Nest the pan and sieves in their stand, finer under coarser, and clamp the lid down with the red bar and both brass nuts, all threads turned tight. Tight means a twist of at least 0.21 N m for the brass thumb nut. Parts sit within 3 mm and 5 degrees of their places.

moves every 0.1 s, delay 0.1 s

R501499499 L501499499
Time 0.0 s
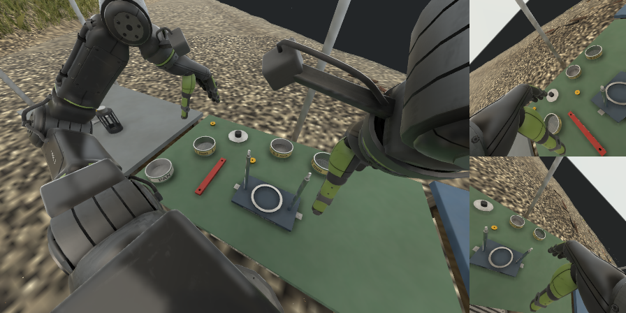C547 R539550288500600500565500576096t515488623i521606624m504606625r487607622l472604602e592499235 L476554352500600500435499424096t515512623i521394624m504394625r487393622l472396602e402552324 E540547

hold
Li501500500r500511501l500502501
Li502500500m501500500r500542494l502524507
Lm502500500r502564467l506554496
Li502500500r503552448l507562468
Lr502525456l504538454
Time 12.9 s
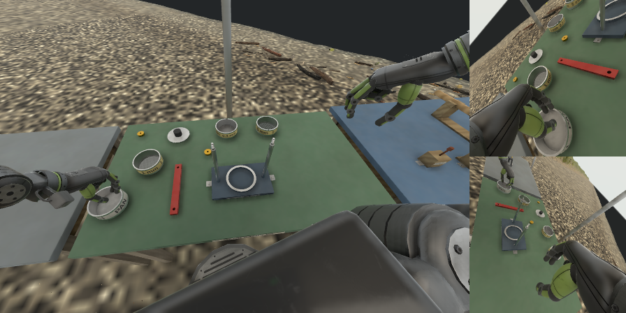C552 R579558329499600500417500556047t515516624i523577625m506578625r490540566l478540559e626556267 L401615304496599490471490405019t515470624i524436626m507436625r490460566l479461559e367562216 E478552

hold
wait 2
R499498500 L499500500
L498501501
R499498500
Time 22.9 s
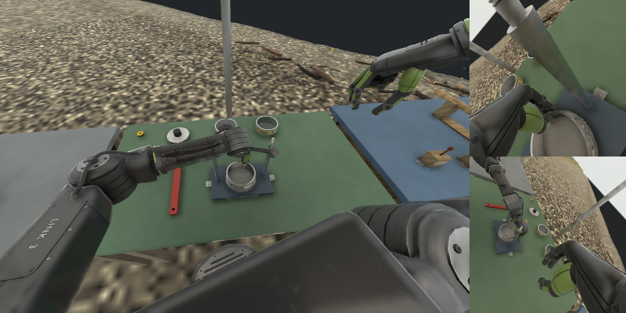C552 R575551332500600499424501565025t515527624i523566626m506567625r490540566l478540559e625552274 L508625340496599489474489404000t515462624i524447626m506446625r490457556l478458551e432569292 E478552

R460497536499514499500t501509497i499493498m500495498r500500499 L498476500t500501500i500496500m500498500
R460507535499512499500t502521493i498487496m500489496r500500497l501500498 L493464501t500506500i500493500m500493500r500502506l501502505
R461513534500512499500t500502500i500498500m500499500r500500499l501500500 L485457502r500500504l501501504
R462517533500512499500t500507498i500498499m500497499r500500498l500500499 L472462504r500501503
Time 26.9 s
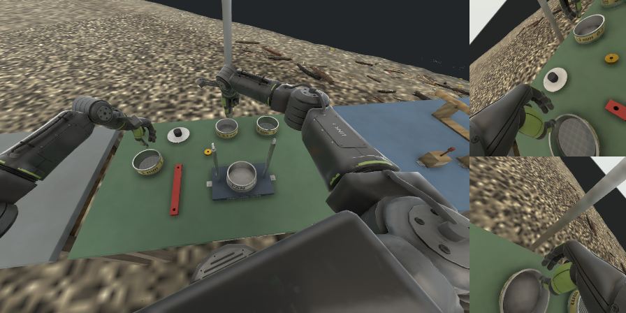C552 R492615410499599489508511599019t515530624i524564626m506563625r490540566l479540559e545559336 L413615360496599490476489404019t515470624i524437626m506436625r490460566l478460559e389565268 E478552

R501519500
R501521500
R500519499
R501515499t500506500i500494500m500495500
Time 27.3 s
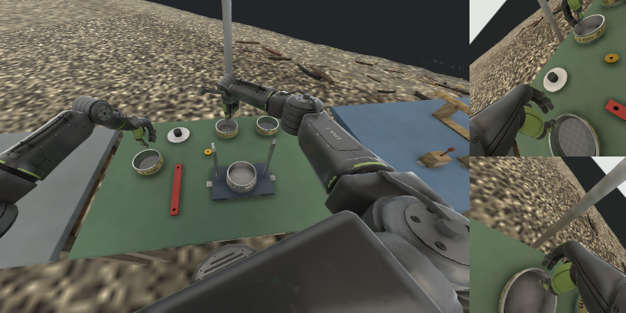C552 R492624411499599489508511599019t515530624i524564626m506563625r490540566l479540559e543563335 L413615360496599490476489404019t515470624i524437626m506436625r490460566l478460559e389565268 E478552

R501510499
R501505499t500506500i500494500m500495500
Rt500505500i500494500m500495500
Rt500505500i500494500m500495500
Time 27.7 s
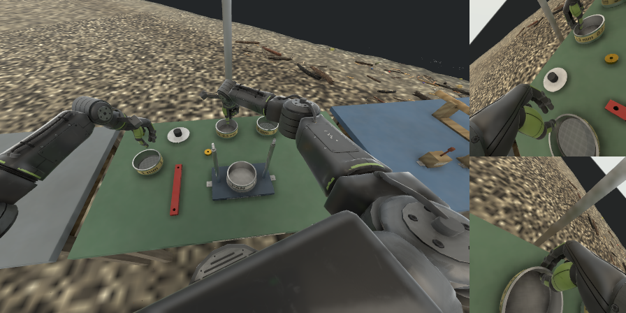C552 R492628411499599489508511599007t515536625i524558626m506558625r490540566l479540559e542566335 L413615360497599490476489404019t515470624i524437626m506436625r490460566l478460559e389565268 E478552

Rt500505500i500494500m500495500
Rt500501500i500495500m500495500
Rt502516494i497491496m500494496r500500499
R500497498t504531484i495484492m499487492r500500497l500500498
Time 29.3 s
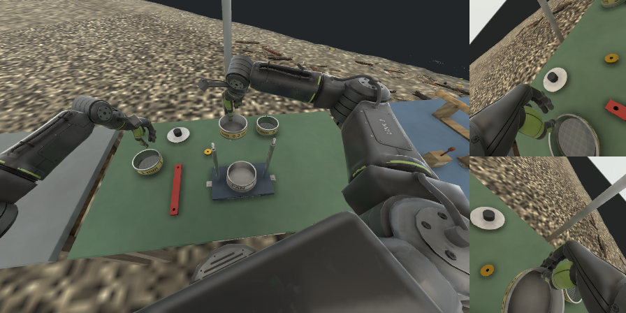C552 R496596377502600491477510597000t515541624i524552626m506553624r490541557l478541552e572552333 L413614360497599490476489404019t515470624i524437626m506436625r490460566l478460559e389565268 E478552

R505484449499486500500 L500498499
R505488449499486500500r499502499l500501500
R505496449499485500500
R505506450499485500500e515501492
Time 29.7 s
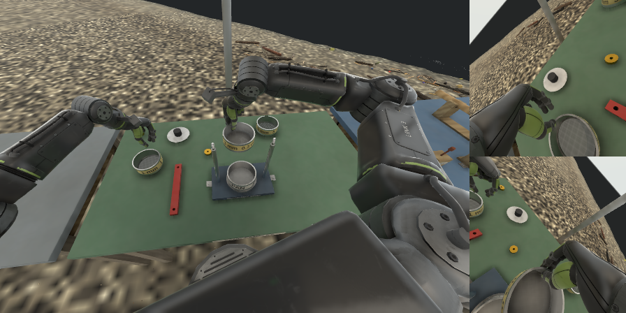C552 R498591356504600491458510590000t515541624i524552626m506553624r490542556l478542551e581550329 L413614360497599490476489404019t515470624i524437626m506436625r490460566l478460559e389565269 E478552

R504519458499487500500e512505493
R503528468499489500500
R502529482
R501523493
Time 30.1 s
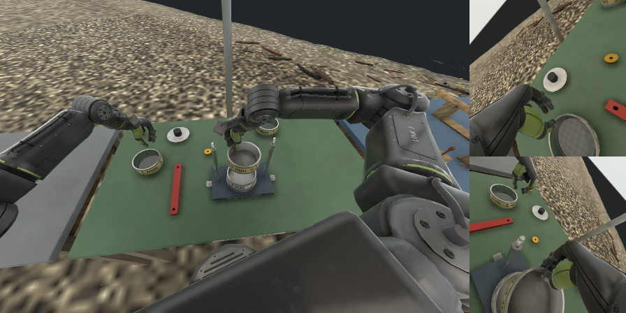C552 R499600340506599492442510581000t515541624i524552626m506553624r490543556l478542551e587552326 L413614360496599490476489404019t515470624i524437626m506436625r490460566l478460559e389565269 E478552

R499513498
hold
hold
R500498499
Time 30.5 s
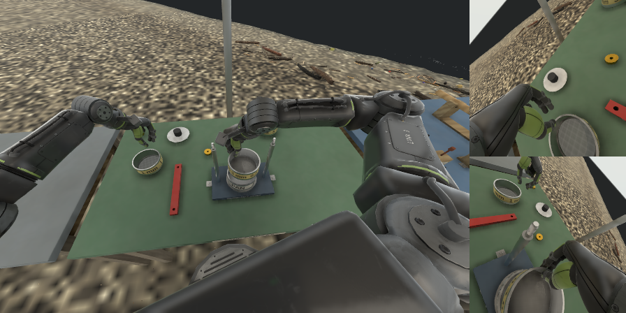C552 R499605339506599491442510581000t515541624i524552626m506553624r490543556l478542551e588555326 L413614360496599490476489404019t515470624i524437626m506436625r490460566l478460559e389565269 E478552

hold
hold
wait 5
R497504499500499499500
R495510498500499498500
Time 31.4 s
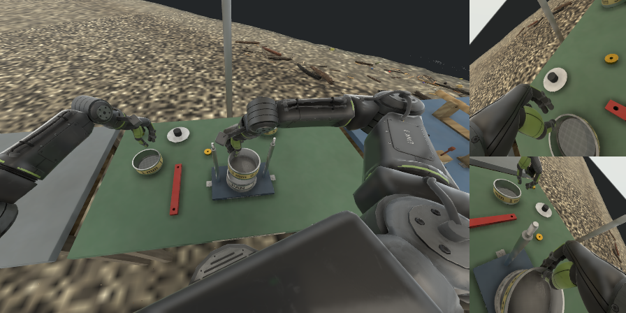C552 R499605339506599491442510581000t515541624i524552626m506553624r490543556l478542551e588555326 L413614360496599490476489404019t515470624i524437626m506436625r490460566l478460559e389565269 E478552

R496512498500500498500 L500499499500500499500
R498511499
R499510499
R500508498
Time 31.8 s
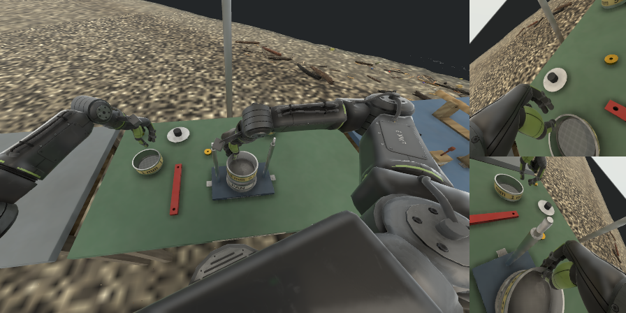C552 R498610339508599491442512581000t515541624i524552626m506553624r490543556l478542551e586558327 L413614360497599490476489404019t515470624i524437626m506436625r490460566l478460559e389565269 E478552

R500506499
R500505499
R500503499
hold
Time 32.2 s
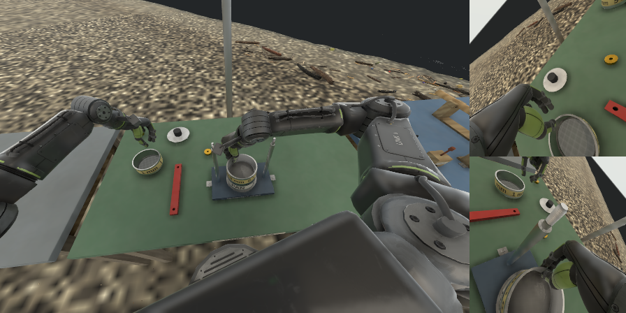C552 R498614339508599491442512581000t515541624i524552626m506553624r490543556l478542551e585560327 L413614360497599490476489404019t515470624i524437626m506436625r490460566l478460559e388565269 E478552

hold
hold
hold
Rt503522490i497488495m499490495 L501507498e500499500
R500499499t500501500i500499500m500499500 L501516498i500501500m500499500e501504499
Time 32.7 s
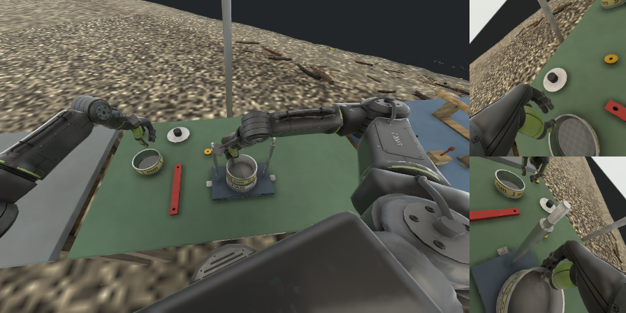C552 R498614339508599492442511581000t515541624i524552626m506553624r490543556l478542551e585560327 L413614360497599490476489404019t515470624i524437626m506436625r490460566l478460559e389565269 E478552

Rt500498500i500502500m500502500 L500521498t501494499i500504499m500502499
R500497499t500497500i500504500m501504500 L500523498t500498500i500502500m500502500
R500488499t500493499i500513500m500509500r500499502l500499501 L500521498t501492498i499504499m500503499r500500499
R501475501501500500500t500499500i500504500m500503501l500500502 L500518499t500498501i500503500m500503501r500500501
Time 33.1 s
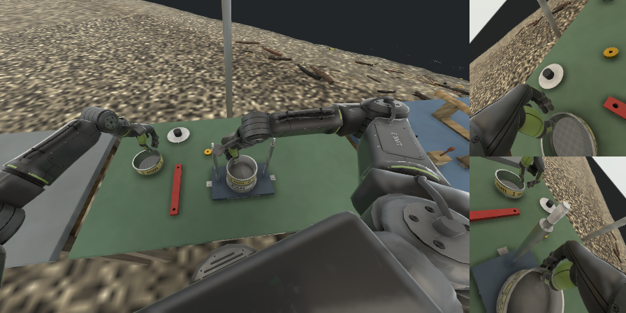C552 R498614339508599491442512581003t514537625i524554626m506555625r490543556l478542551e585560327 L413623359497599489476489404014t515467624i524439625m506437624r490460566l478460559e389568268 E478552

R504463507501502500500t501494500i500507499m500506500r500498506l501498505 L500512499i500504500m500503501
R509458514500505500500m500504500r500499504l501499503 L500505499t500500501m500503501r500500501
R515462526500509500500l501498505 Lt500496500i500504500m500505500
R520471536500512500500t500498500i500501500r500498503e510485495 L500499499t500495500i500504500m500505500
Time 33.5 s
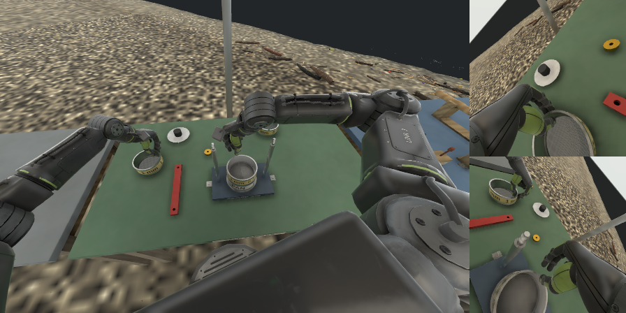C552 R500601342507599492445511583016t515532624i524563625m506562625r490541561l478540555e587554327 L414629359497599490476489404008t515465624i523443625m506441625r490460566l478460559e390571268 E478552

R524482541500512500500r500498503l501499503 Li500504500m500505500
R525490544500511500500r500499503l500500502 Lt500501500i500502500m500505500
R526496545500509500500 Lt501490496i499505498m500504497r500500499
R526499545500508500500r500500502l500500501 L500497499t503473488i497512495m499510494r500500497l501500498
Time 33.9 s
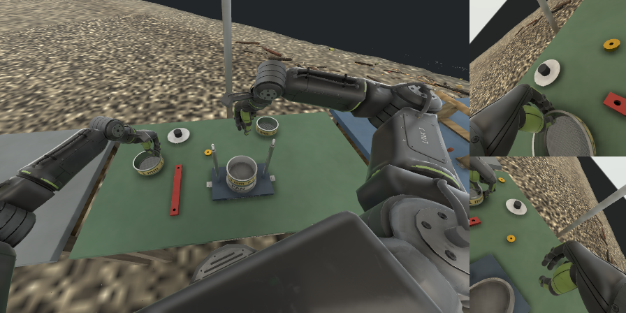C552 R509593359506599490460511591019t515530624i524564625m506564625r490539564l479539559e591551324 L414630359497599490476489404001t515462625i524446626m506446626r490460566l478460559e390572268 E478552

R525501545501507500500r500501502 L500486498t506460477i496518491m498516489
R525503545501506500500 L502473498500502500500t506459476i495520490m498518489r500500497l501500497
R525505545501505500500 L511460498500504500500i496521489r500500497
R525507544501505500500 L522454496500505500500r500500497l500500498
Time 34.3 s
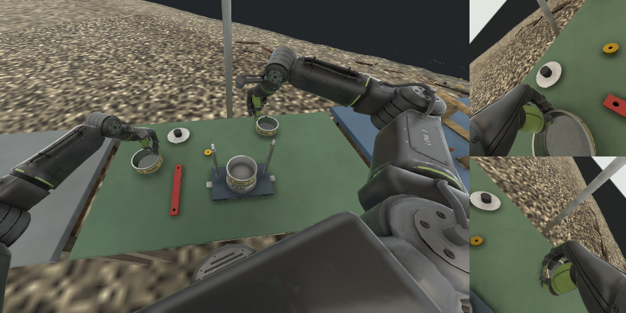C552 R521594379504599489469512595019t515530624i524564625m506564625r490540566l478539560e592552323 L414625359497599490475489404000t516459624i522446625m507447624r490460564l479460557e389569268 E478552

R524509543501505500500e491502506 L530452495500504500500i495520490r500500497l500500498
R524511544501506500500e488501508 L533453494500504500500r500500497l500500498e503479509
R524514543501507500500 L535456494500504500500e506479511
R522519540501508500500 L535457494500503500500r500499497l500499498e509478513
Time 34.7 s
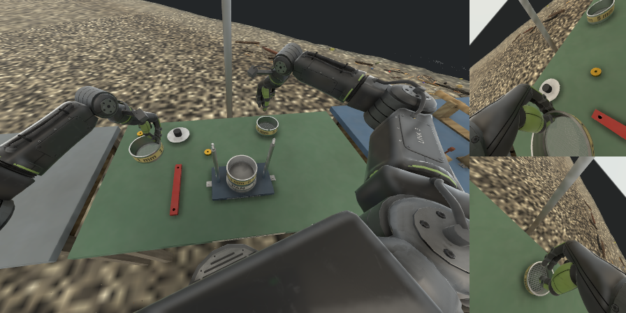C552 R532597399503599489477512597019t515530624i524564625m506564625r490540566l478539560e589552325 L425605358496599490469490406000t516459624i524447625m507447624r490460560l479460554e389561270 E478552

R519528535501510500500 L537459493499503500500
R514534527501512500500 L538460492499503500500
R508533515501510500500 L541462492r500499499l500499498
R502526504501506500500 L543465491500502499500
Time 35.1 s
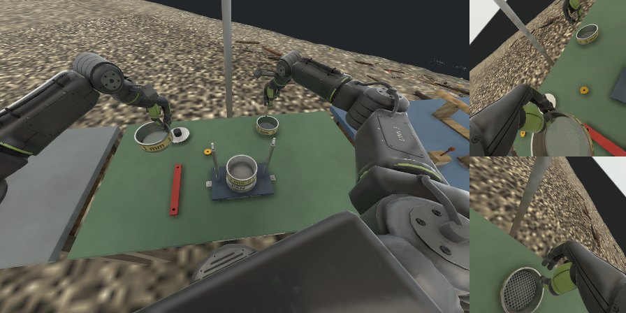C552 R541608414501599488491512599019t515530624i524564625m506564625r490540566l478539560e581556329 L441587355495599490464489407000t515459624i524448625m507447624r490459557l478459553e393551275 E478552

R499513499 L545468489500503500500
R498503498501501500500 L546471489r499499499
L547474489500501500500e525479515
L548477488500501499500
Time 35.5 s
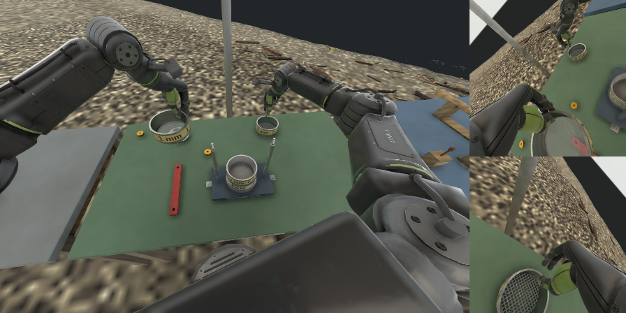C552 R541616416500599489497511599019t515530624i524564625m506564625r490540566l478539560e579559329 L460574351495599491461489408000t515459624i524448625m507447624r490458557l478458551e401544281 E478552

L550481487
L551485486499501500500
L551490486
L552496485500501500500e535489512
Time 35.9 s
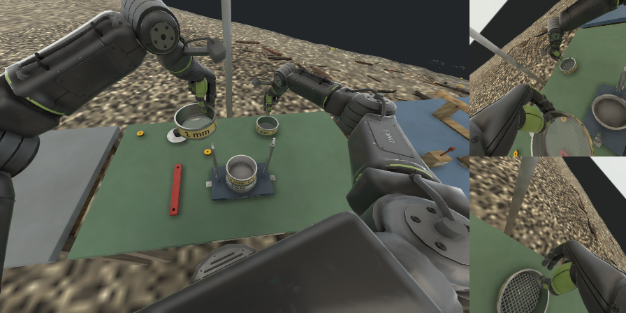C552 R541616416500599489497511599019t515530624i524564625m506564625r490540566l478539560e579559329 L482566346495599490460489409000t515459624i524448625m507447624r490458556l478458551e413537287 E478552

L550506486500502499500e530485507
L547518487500503499500e529485505
L537532490500504500500e524504507
L526542492500505500500e515522508
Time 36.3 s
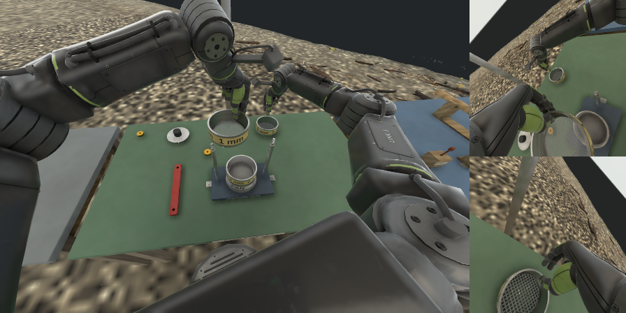C552 R541616416500599489497511599019t515530624i524564625m506564625r490540566l478539560e579559329 L504569341495599490458489410000t515459624i524448625m507447624r490458556l478458551e426531291 E478552

L515549495500505499500e508527507
L507549497500504500500
L503540497500503500500
L501528498
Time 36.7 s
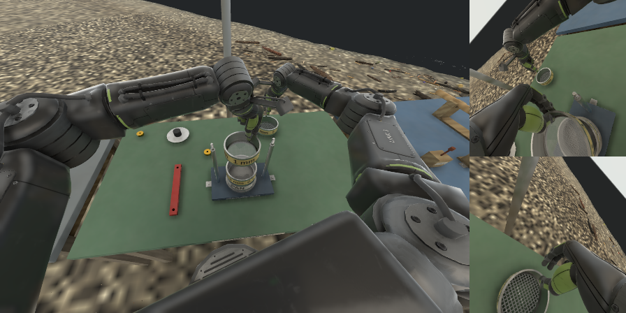C552 R541616416500599489497511599019t515530624i524564625m506564625r490540566l478539560e578559329 L512589339494599490452489413000t515459624i524448625m507447624r490458556l478458551e430541293 E478552

L499513499
L499503498
hold
hold
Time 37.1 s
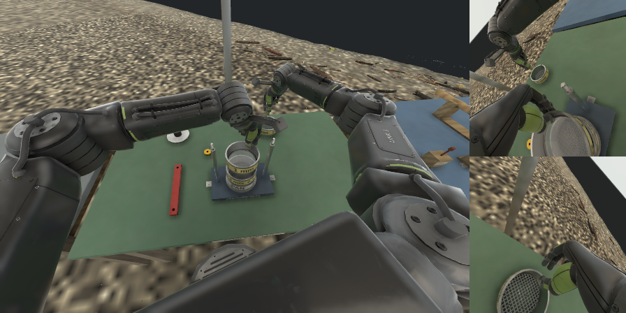C552 R541616416500599489497511599019t515530624i524564625m506564625r490540566l478539560e579559329 L512597338495599491451489414000t515459624i524448625m507447625r490458556l478458551e430545294 E478552

L499498499500501500500
hold
L500499499500500500500
hold
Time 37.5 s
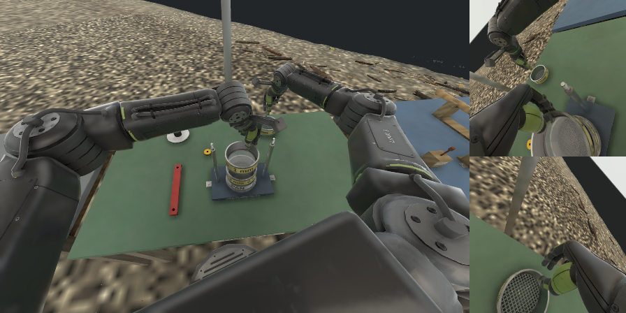C552 R541616416500599489497511599019t515530624i524564625m506564625r490540566l478539560e579559329 L512597338494599491450489414000t515459624i524448625m507447625r490458556l478458551e430546294 E478552

hold
hold
L499498498
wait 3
R499498498 L500504499
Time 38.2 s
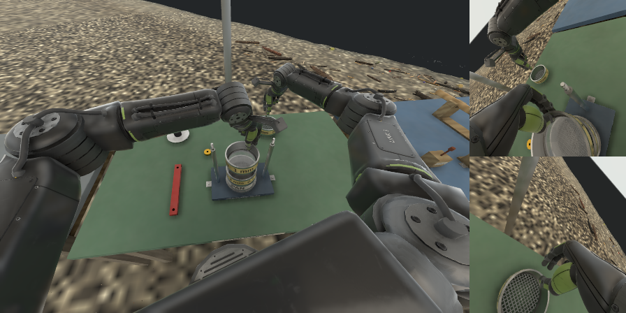C552 R541616416500599489497511599019t515530624i524564625m506564625r490540566l478539560e579559329 L512597338494599491450489414000t515459624i524448625m507447625r490458556l478458551e430546294 E478552

L500509499
L500511498499500500500t507460475i494520489r500499499
L499510498
L499508499
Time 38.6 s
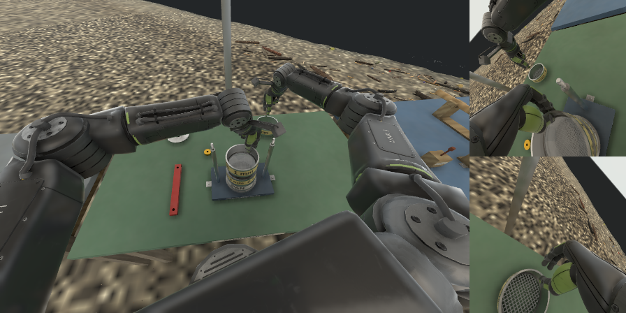C552 R540616415500599489497511599019t515530624i524564625m506564625r490540566l478539560e579559329 L512601338494599490450488414000t516459624i524448625m507447625r490458556l478458551e430548294 E478552

L499507499
L500506498
L500505498
L500503499
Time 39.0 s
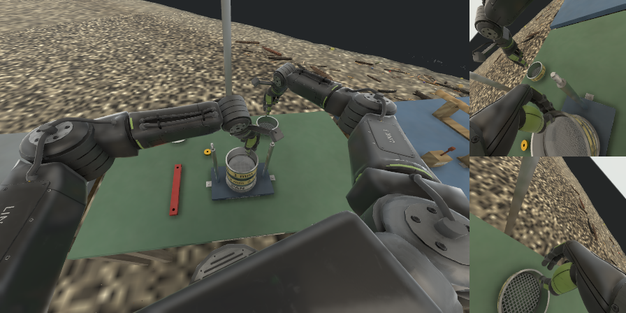C552 R540616415500599489497511599019t515530624i524564625m506564625r490540566l478539560e579559329 L512605338495599490450489414000t516459624i524448625m507447625r490457556l478458551e430550294 E478552

L499500499
hold
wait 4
L498499499
hold
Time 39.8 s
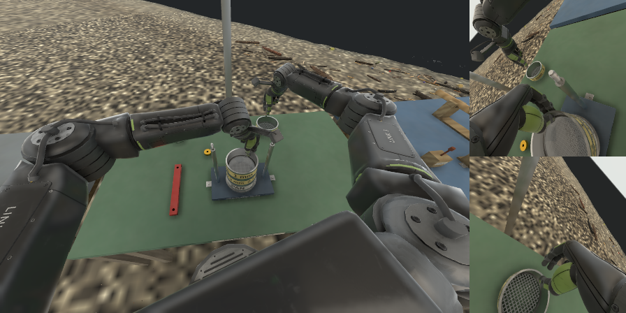C552 R541616415500599489497511599019t515530624i524564625m506564625r490540566l478539560e579559329 L512605338495599490450489414000t516459624i524448625m507447625r490457556l478458551e430551294 E478552

hold
hold
R499509499t500503499m500499500 Lt503478490i497511495m499509495
R498520499t501511497i499495499m500495498r500500498l501500498 L500498499t500499500i500501500m500501500
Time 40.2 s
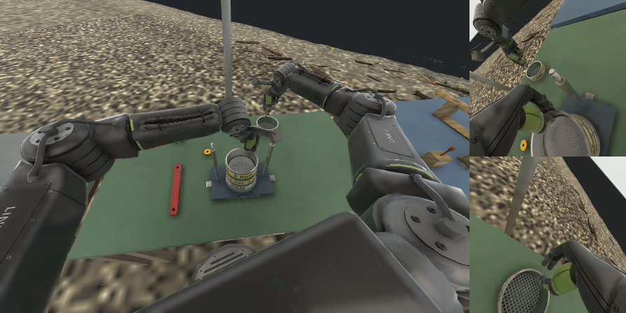C552 R540616416500599489497511599019t515530624i524564625m506564625r490540566l478539560e579559330 L512605338495599490450489414000t516459624i524448625m507447624r490457556l478458551e430551294 E478552

R498525499t500504499i500499500m500499500r500500499l501500500 Lt500502500i500498500m500498500
R499523499t501511497i499495498m500495498r500500498l500500498 L499496499t500504500i500496500m500496500
R500515498t499498502i500498501m500498502r500500501l500500501 L499487498t500507500i501491500m500492500r500501502l500501501
R499506498t499496502 L499474498t500501500i500497500m499498500
